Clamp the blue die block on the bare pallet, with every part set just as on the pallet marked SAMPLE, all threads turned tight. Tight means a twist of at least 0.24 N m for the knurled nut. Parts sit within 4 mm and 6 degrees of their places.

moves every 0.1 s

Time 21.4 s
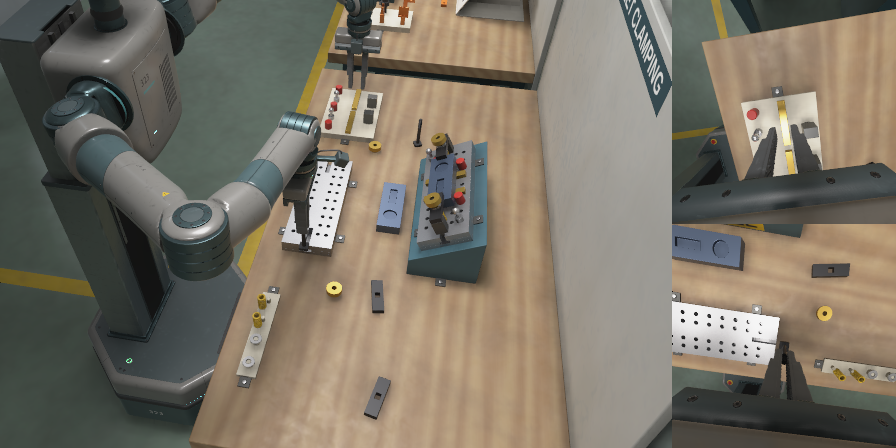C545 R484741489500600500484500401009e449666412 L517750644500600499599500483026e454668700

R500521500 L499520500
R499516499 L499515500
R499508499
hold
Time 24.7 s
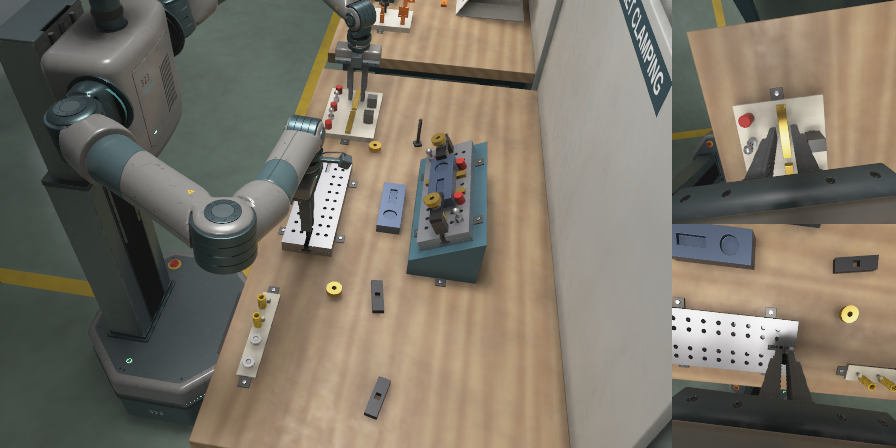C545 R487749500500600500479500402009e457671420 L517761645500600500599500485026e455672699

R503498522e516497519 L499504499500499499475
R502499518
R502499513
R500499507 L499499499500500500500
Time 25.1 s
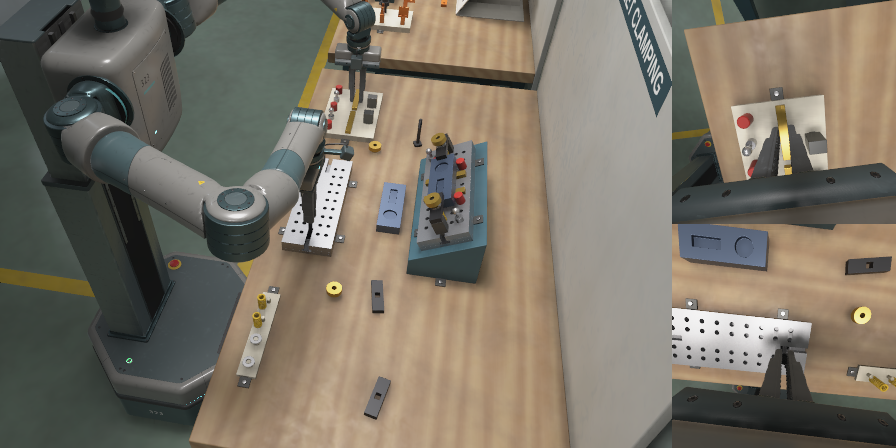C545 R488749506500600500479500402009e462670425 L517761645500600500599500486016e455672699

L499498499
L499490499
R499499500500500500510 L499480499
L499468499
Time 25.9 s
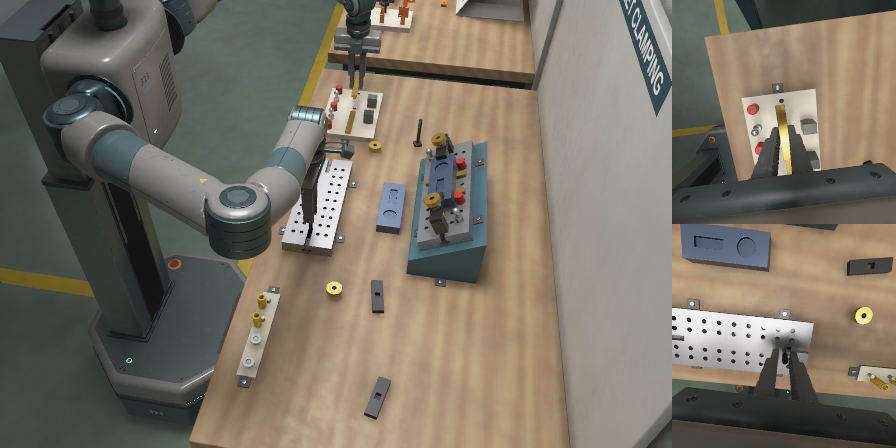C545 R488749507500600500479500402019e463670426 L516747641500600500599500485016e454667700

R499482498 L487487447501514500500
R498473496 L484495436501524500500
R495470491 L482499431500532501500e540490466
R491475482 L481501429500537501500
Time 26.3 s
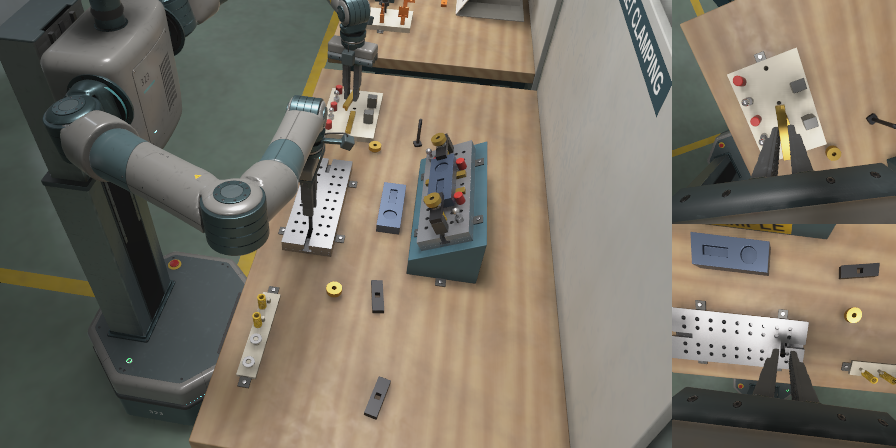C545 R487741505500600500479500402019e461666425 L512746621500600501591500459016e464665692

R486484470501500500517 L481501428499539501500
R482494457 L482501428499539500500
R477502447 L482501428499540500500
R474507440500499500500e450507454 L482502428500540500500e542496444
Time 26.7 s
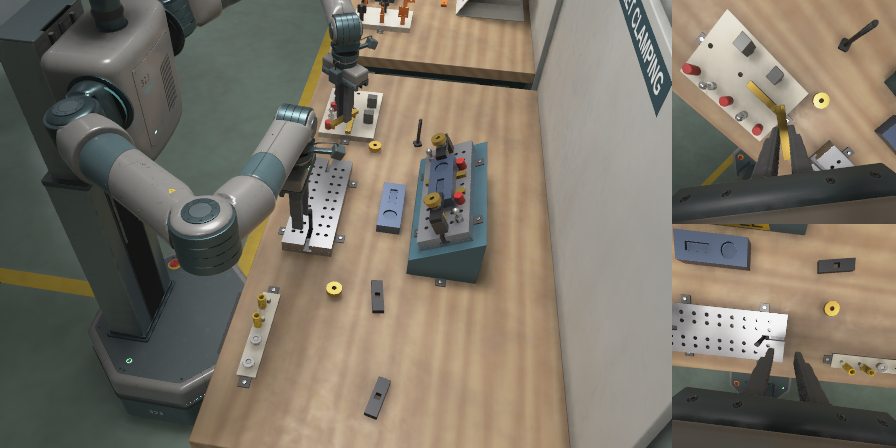C545 R482739492500600501479501402036e452665414 L507746598500600501564500424016e478663678

R472509437e444507455 L481502428500540500500e541495440
R472510436499498500500e440508457 L481502428500539500500e539496436
R473510437e438510461 L481502428500539501500e536499434
R473510437499498501500e435511464 L482502429499539501500e532501433
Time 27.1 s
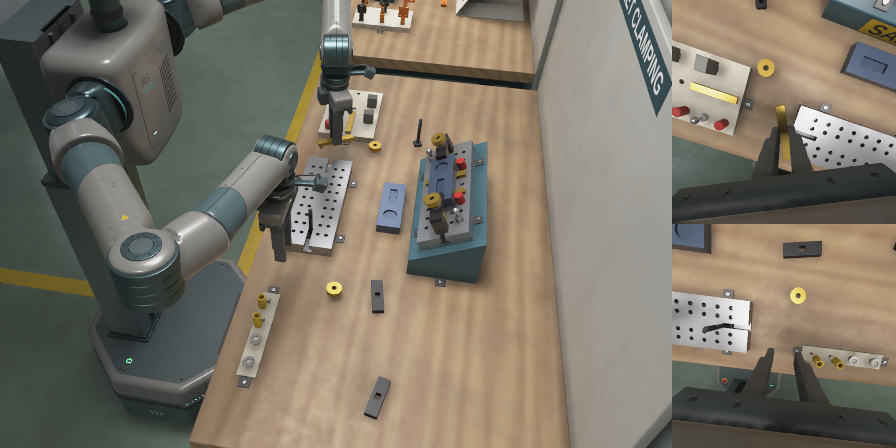C545 R473742471501600501481501402036e432668399 L501748574500600501525501403016e491661658

R473509438e434510468 L483502429499539501500e528502431
R474509440500499500500e435509473 L483502432499534500500e523503433
R476509445500499500500 L483503436499526500500e519505434
R479510452 L485505445499516500500e514506443
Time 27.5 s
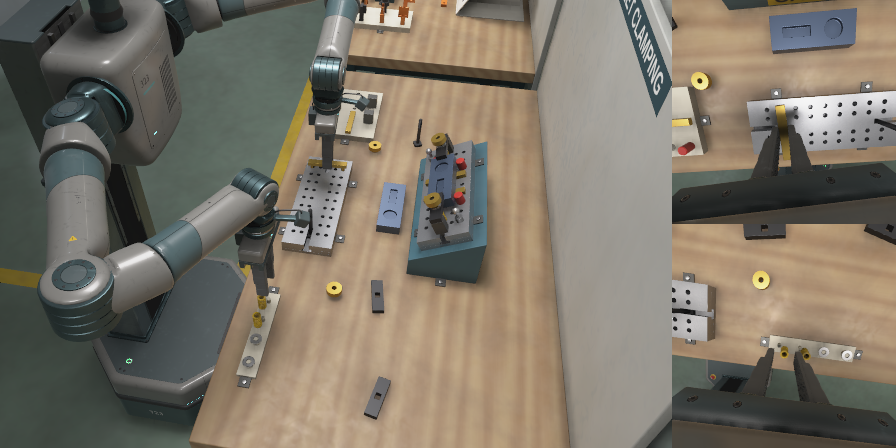C545 R466746451500600501483501401036e410671389 L496749552500600501488501401016e500662636

R482513461 L488508454
R487516473 L491513468
R492517483 L494516479
R495513492 L496513490
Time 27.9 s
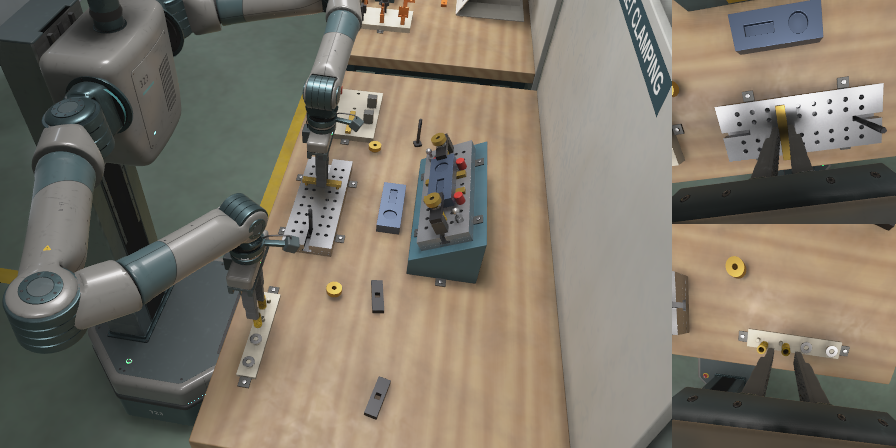C545 R462751441500600501483501401036e398673386 L494753540500600501484501401016e503665623

hold
hold
hold
hold
hold
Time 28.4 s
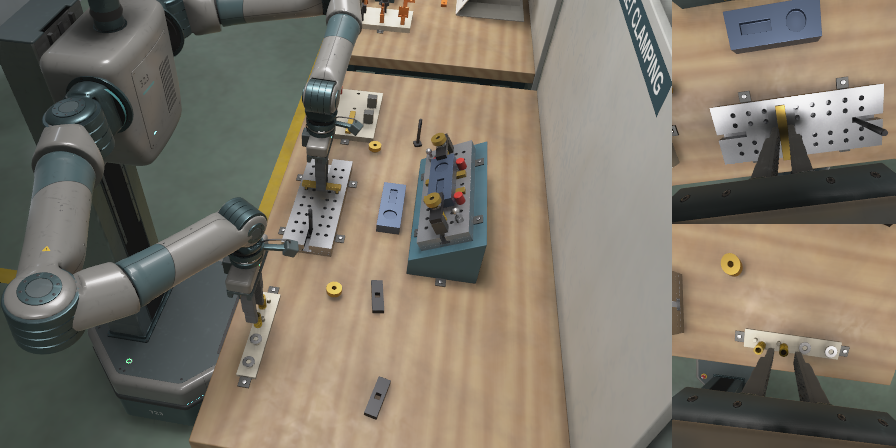C545 R461752441500600501483501401036e397674386 L494754540500600500484500401016e503666622

hold
hold
R500498503 L499499502
hold
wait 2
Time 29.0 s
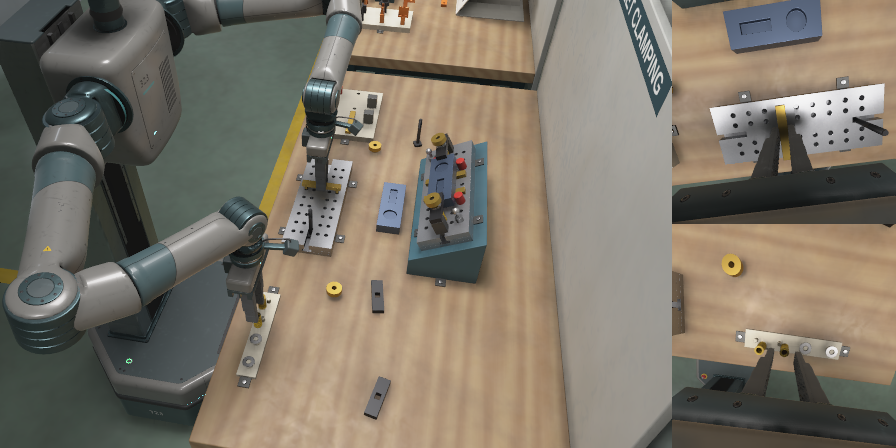C545 R462752441500600501483501401036e398674386 L494754540500600500484500401016e503666622

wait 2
L499500502
L499501503500501499500
L499503503
L499505502
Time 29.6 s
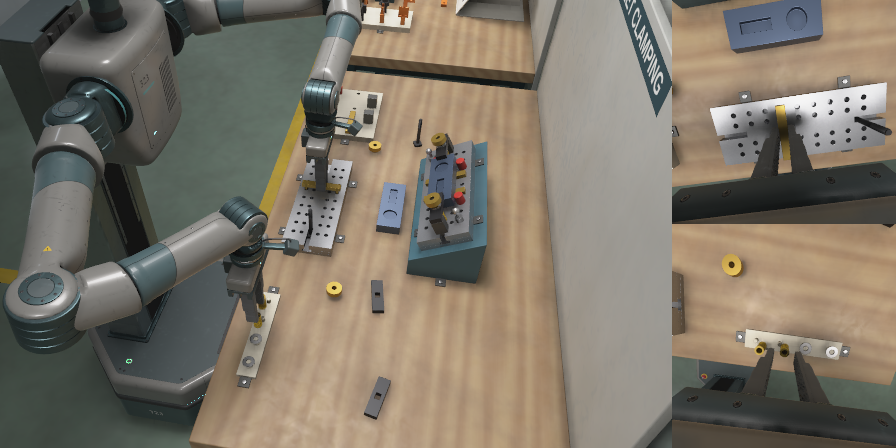C545 R462752441500600501483501401036e398674386 L493755540501600500483501401016e503666622

L499506502
L499506501
L500506502
L500505502
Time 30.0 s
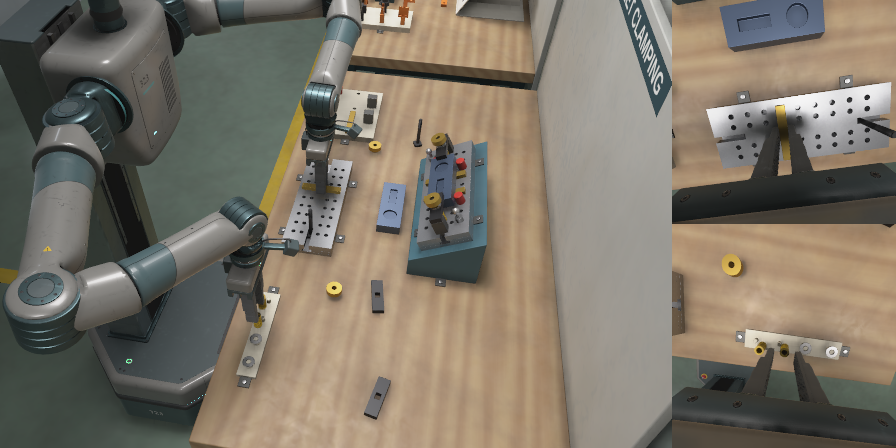C545 R462752441500600501483501401036e398674386 L493758540500600500483500401016e503668622

hold
hold
L499500502
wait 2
R500505501499500500500 L499500502500500500510
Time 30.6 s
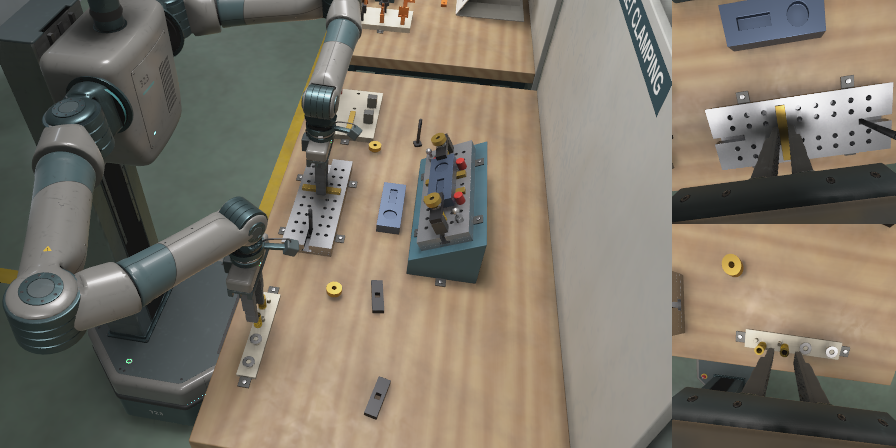C545 R462752441500600501483501401036e398674386 L494758540500600500483500401016e503669622

R500511500
R500515500
R499514500 L500498501
R499509501 L500490501
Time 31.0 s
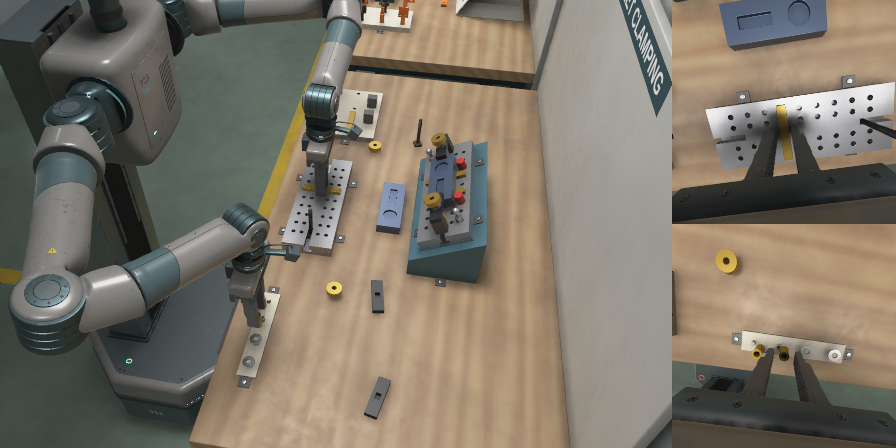C545 R462757441500600500483500401036e399675386 L494759541500600500484500401026e503669622

R499504501500500499464 L500482504
L500477514
R499499501 L501478526
L501484539e492487538
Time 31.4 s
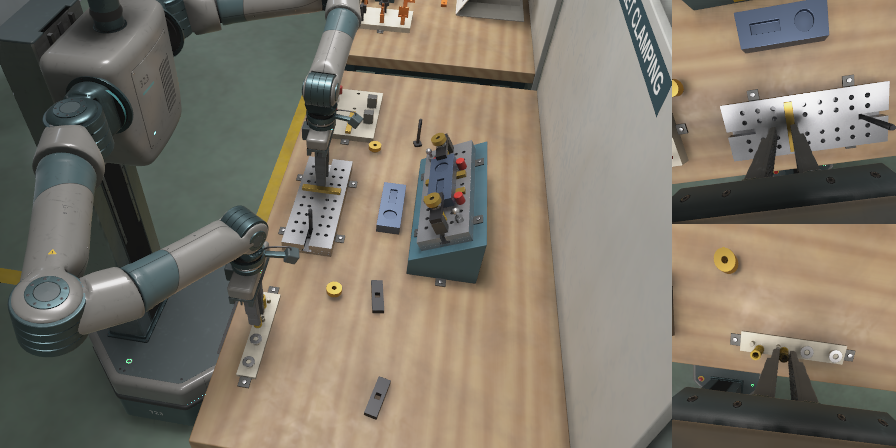C545 R462758441500600500483500401017e398676386 L494752545501600500483500401026e502665626

R499498502 L503490548500500500513
R499491502 L503494558
R500482502 L504495565
R501473505 L505495570
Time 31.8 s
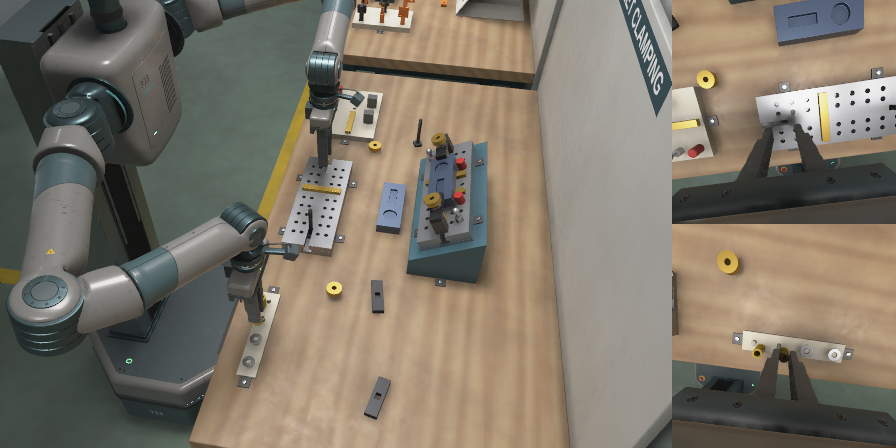C545 R462755441501600500483500401017e398676386 L495750564501600500483500401039e498663644

R503468511 L505496572e470498570
R508470524 L505497573
R514474536 L505497572
R519479547499500501500e555486515 L505496572
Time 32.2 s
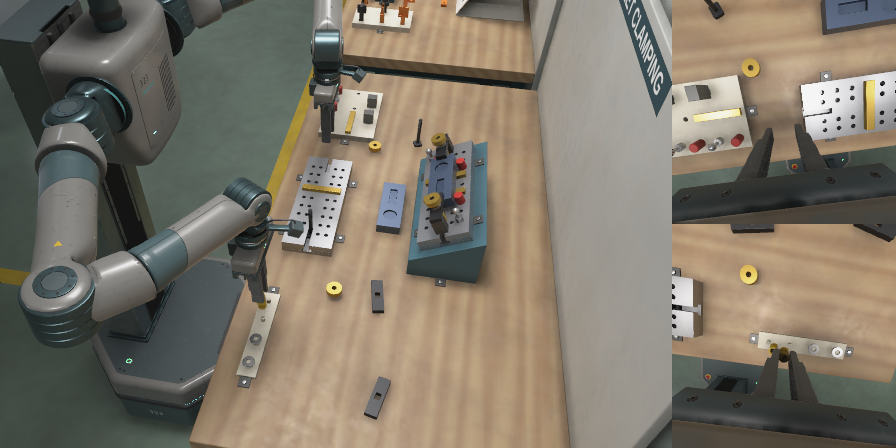C545 R465746449501600500483500401017e404673387 L497749587501600500483500401039e486663667

R522481555e565486522 L506496572
R523481559e567485526 L505496573
R523481561e566486530 L504496572
R523482561e564486534 L504497569
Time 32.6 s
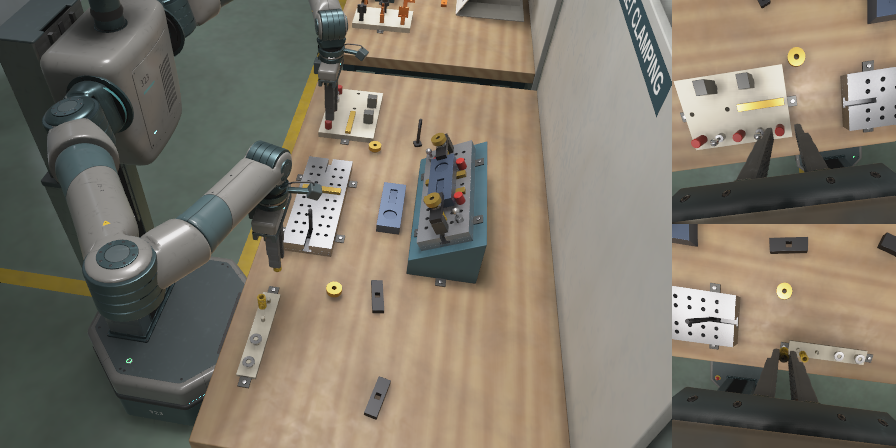C545 R472740468500600499483499401017e425668395 L499748611500600499483500401039e470665687

R523482561e562486538 L504497564
R523482560e558485540 L503500556
R523482560e556487544 L503504547
R523483557e550488543 L502510534
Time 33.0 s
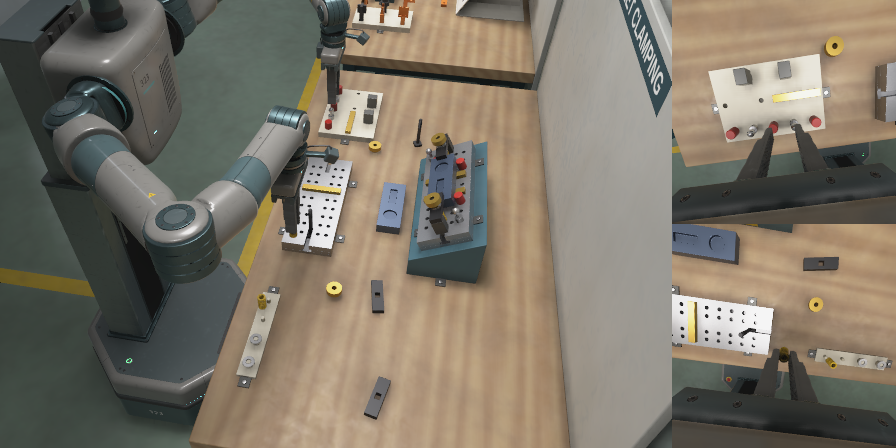C545 R480734488500600499483499401017e445663409 L500748629500600499483500401039e455667699

R521485554e545489543 L501514523
R518490547e537491539 L500512512
R515496540
R511503528
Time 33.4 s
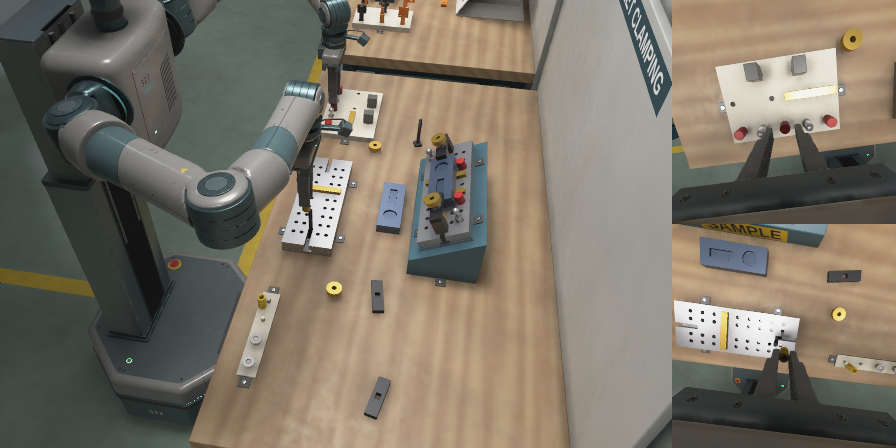C545 R486731503499600499483499401017e458659422 L500752633500600500483500401039e451670702

R507509518
R503509509
hold
hold
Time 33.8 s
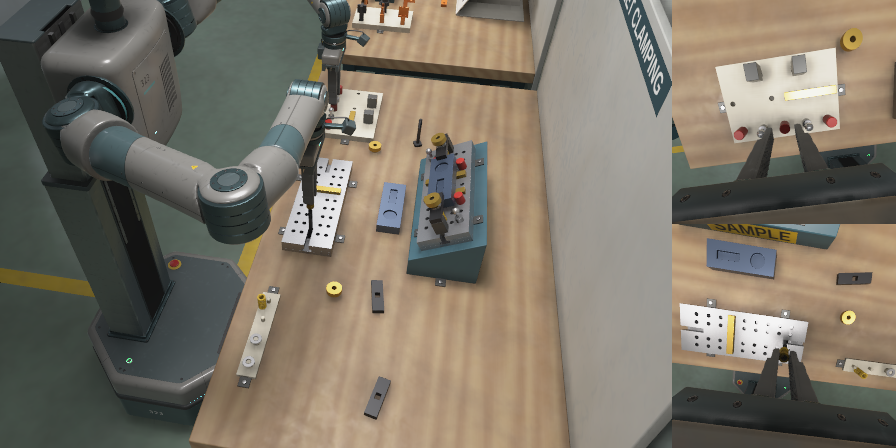C545 R488734507500600499483499401017e462661427 L500752633500600500483500401039e451670702

hold
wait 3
R498500497 L499499498
R498500496 L499498497
hold
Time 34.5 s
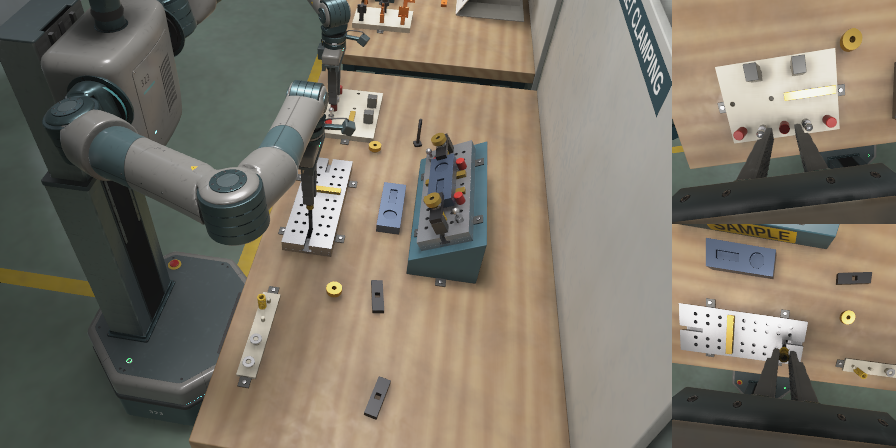C545 R488734506500600499483499401017e461661426 L500752633500600500483500401039e451670701

hold
L499499499
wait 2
R499502500
R499504500501499500500
R498507500
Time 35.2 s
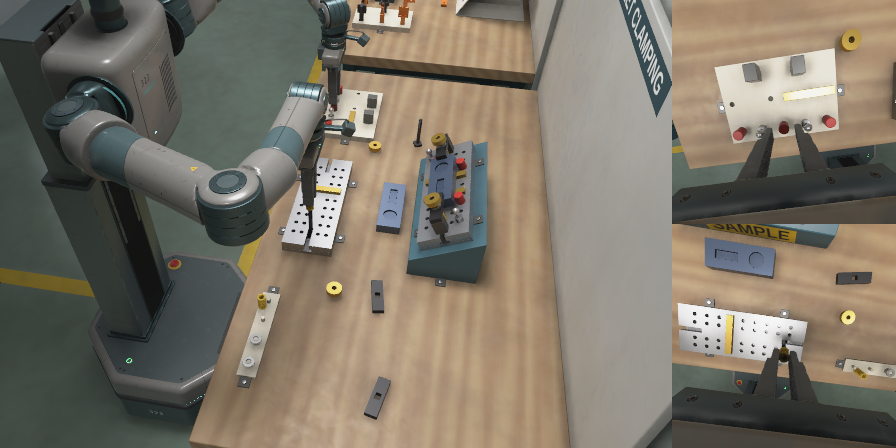C545 R488735506500600499483499401017e461661426 L500752633501600500483500401039e452670701

R499506500
R498504499
hold
hold
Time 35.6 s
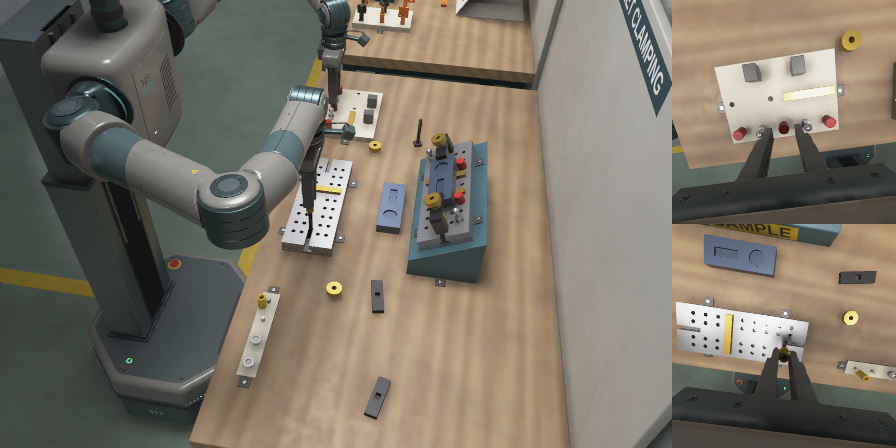C545 R488737506500600500484500401017e461663426 L500752633500600500483500401039e452670701

hold
R499506500 L498507500
R499513500 L497515500500500501500
R499520500 L497521500
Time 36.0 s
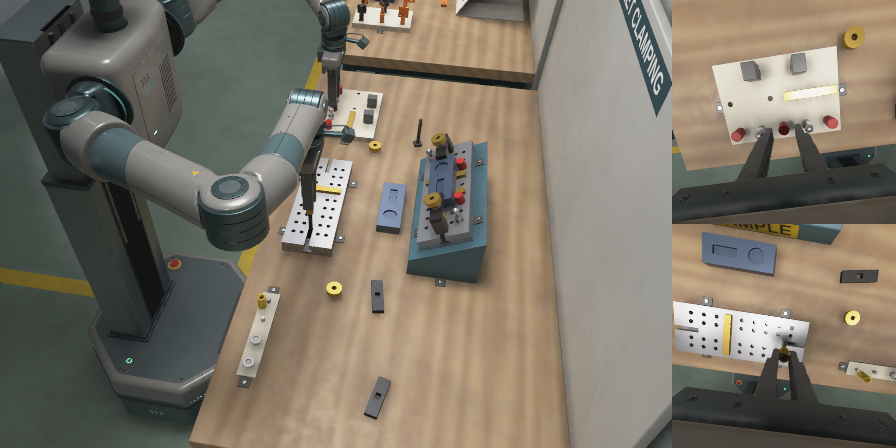C545 R488739507500600500484500401017e462664426 L500755633500600500483500401039e452670701

R499524499 L498519500
R499526499 L499513500
R499526499 L499506499500500499462
R499522499e502512502
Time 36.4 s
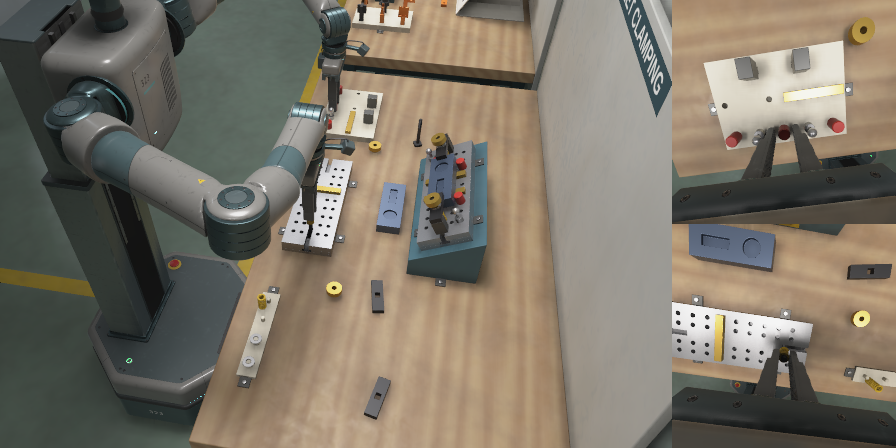C545 R488748506500600500484500401017e462669426 L500760633500600500483500401020e453672701

R499517499 Le502498499
R499512500
R499508500 L499497500
L499490499
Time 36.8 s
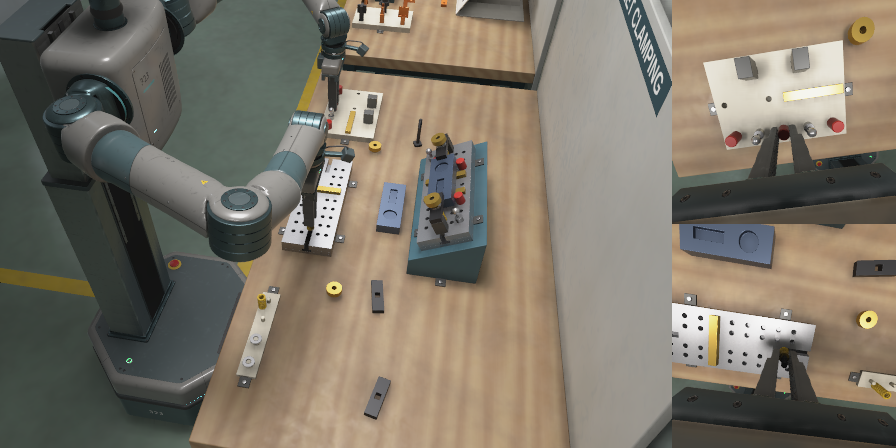C545 R488752507500600500484500401017e463671426 L500759633500600500483500401020e453671701

R499502499500500499510 L499481499
L499470497
L499464494
L500463487
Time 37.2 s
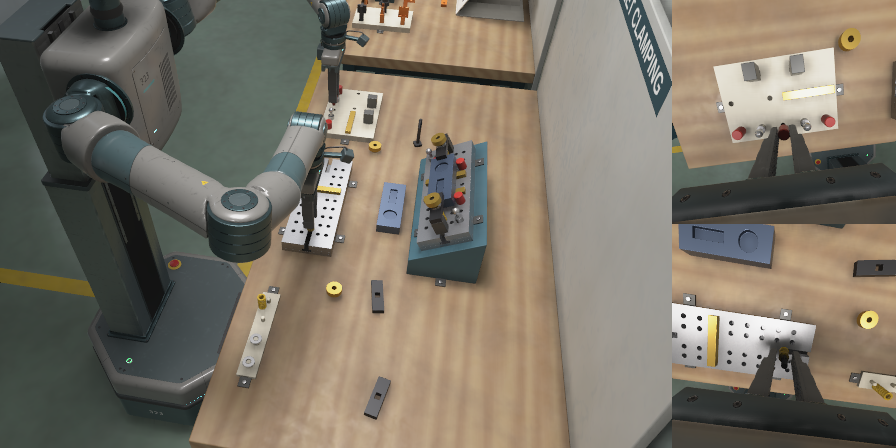C545 R488752507500600500484500401027e463671426 L500750632500600500483500401020e452670701

R499498499 L500468479
R499490499 L500478467e526486481
R499480499 L501488455e536486473
R499469499 L501495444e546487462
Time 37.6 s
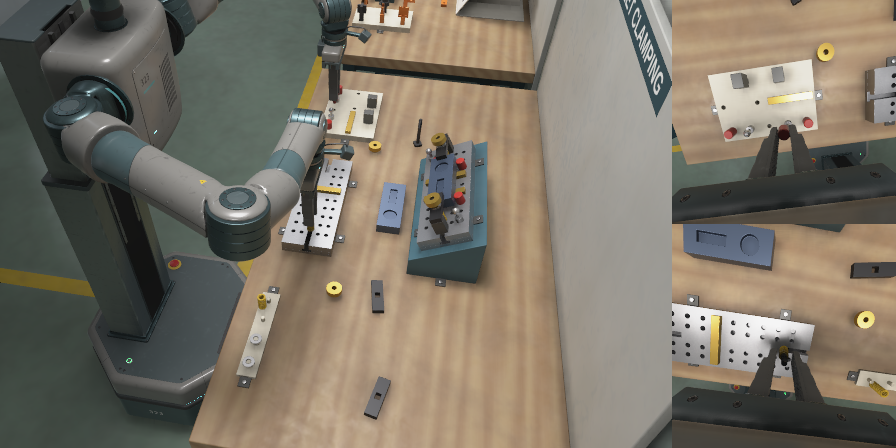C545 R488749507501600500484500401027e462670426 L501744621500600500483500401020e458665697

R497464497 L501498436e551489455
R494466490 L501500432e552490449
R489473480500500500508 L501501430e551492444
R482487464 L501501430e548494441
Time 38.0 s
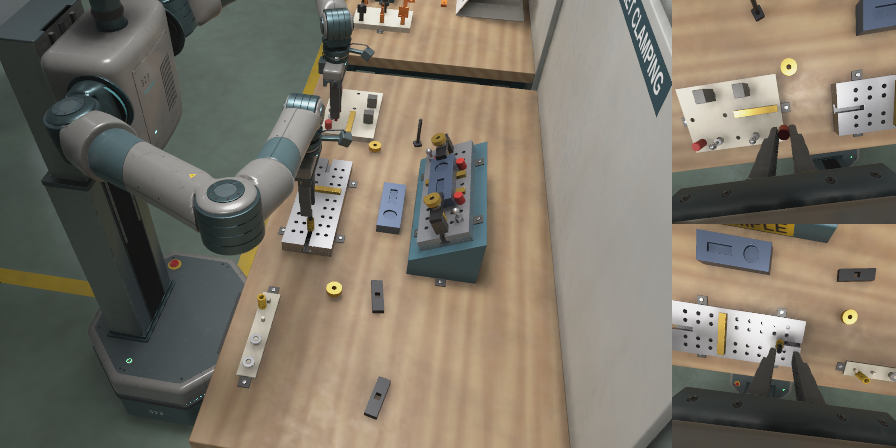C545 R486739503501600500484500401035e460664424 L502744600500600501483501401020e475662681

R476499451 L501500430e544495440
R472507441 L501501430e541498437
R469511437 L501501430e537498436
R468512435 L501501430e534500433
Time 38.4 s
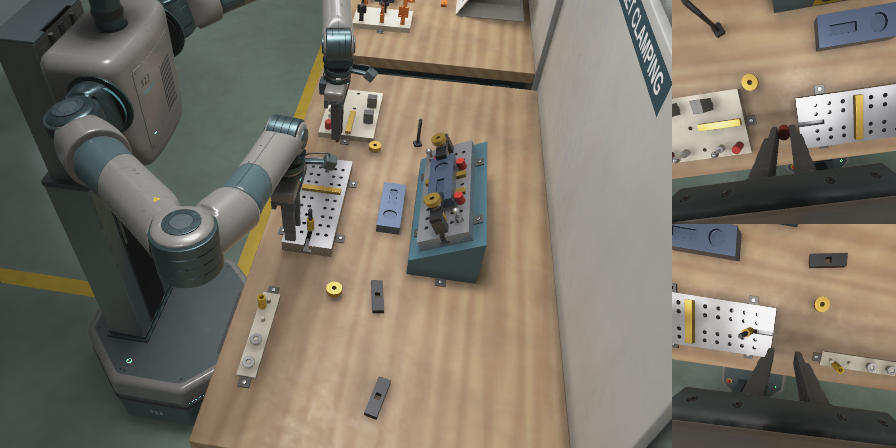C545 R479740487501600500484500401035e445665409 L503745580500600501483501401020e489660662

R468513436 L502501432e529499435
R469512437 L501501436
R471512441 L501502441499500500500
R474513448 L500506450
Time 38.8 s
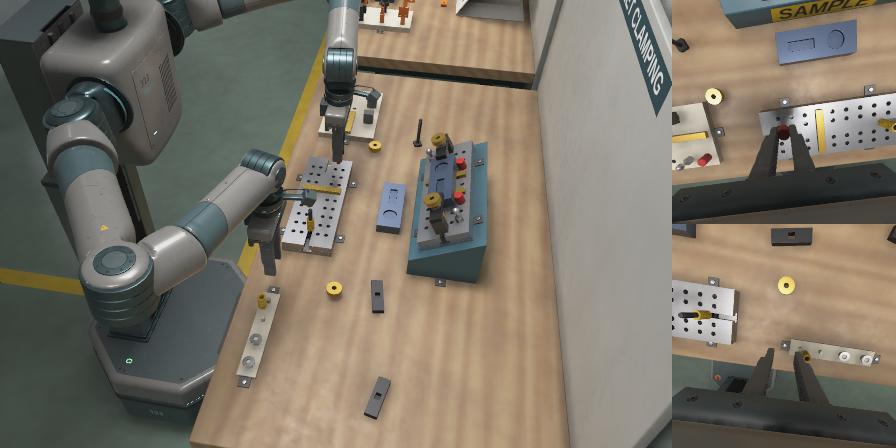C545 R468745463501600501484501401035e423669394 L504746556500600501483501401020e498660641

R479515458 L501510458
R485518471 L500515472
R490519482 L500517483
R495514491 L500513493
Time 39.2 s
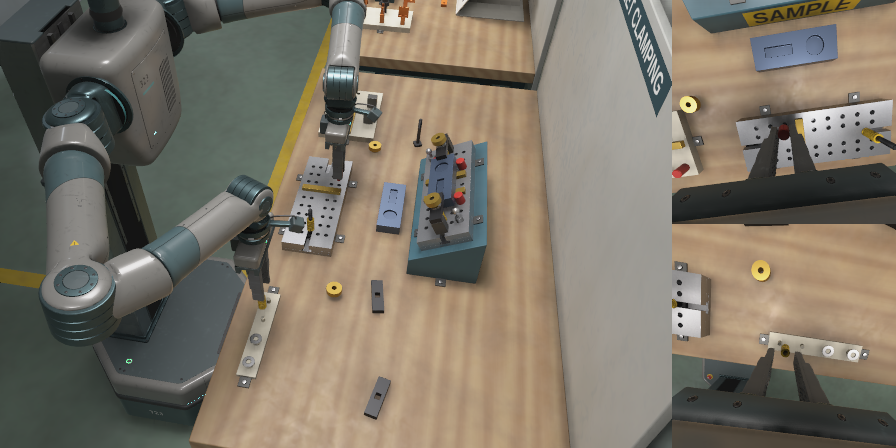C545 R464751453500600500484500401035e410673389 L504751546500600500483500401020e502663629

L500507498
R499501500500500500500
R499499501
hold
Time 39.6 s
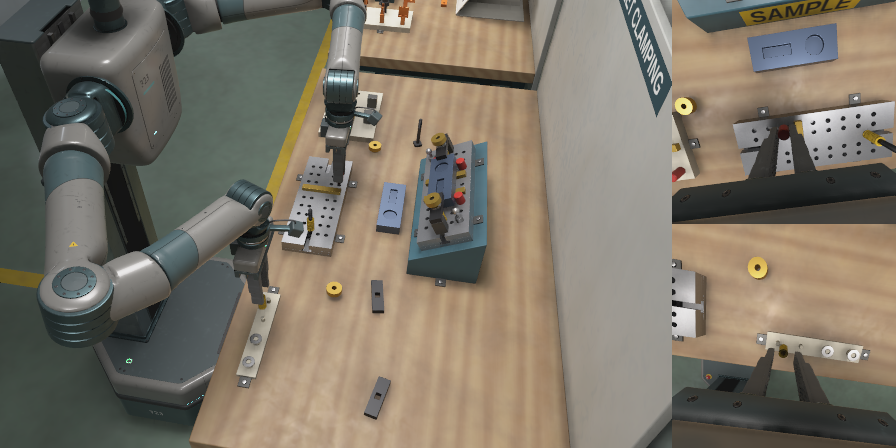C545 R463752453500600500484500401035e408674388 L504752546500600500483500401020e502664628

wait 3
R500498503 L499499503
hold
R500498503
hold
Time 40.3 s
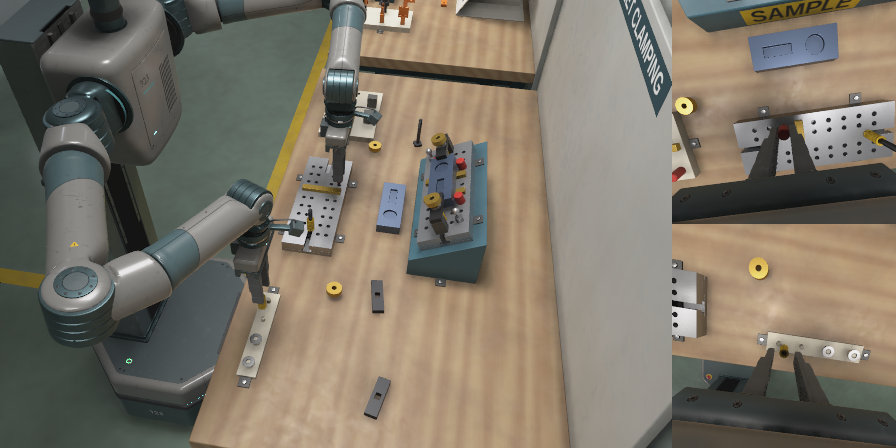C545 R464752453500600500484500401035e409674389 L504752546500600500483500401020e502664629

hold
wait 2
L500502501
L500504501
L500506501
